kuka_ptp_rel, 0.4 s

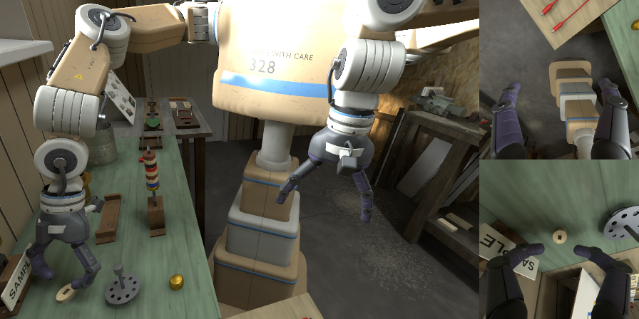R joints 85 21 -125 53 -42 5 42, 570 -306 31, 32 0 -95, 0 100 0, 43, tips 0 -30 130, 0 29 130. L joints 106 10 -105 92 -77 14 -97, 392 117 189, 0 0 -100, 0 -100 0, 126, tips 0 75 146, 0 -74 147. Torso joints 550. Base. Camera 754 37 454, -86 -18 -48, -25 97 8

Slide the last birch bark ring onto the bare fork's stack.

R: PTP_REL {A1 -2.79, A2 -1.52, A3 -0.14, A4 -4.35, A5 2.02, A6 0.66, A7 -0.78}
R: GRIP(43.1)
